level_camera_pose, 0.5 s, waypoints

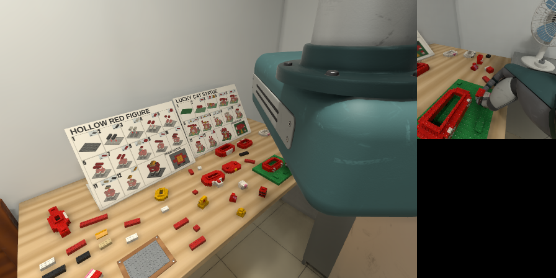R 341 505 705, -35 80 49, 77 -4 63, 9, tips 16 31 124, 15 64 125, 7 45 63. Base. Camera 533, -1 47 88, 100 3 0
R585626426465580549577496563009t500500500i500500500m500500500 B500500500

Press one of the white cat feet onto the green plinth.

R585629426465580548577496563000t502526490i504474490m500499501
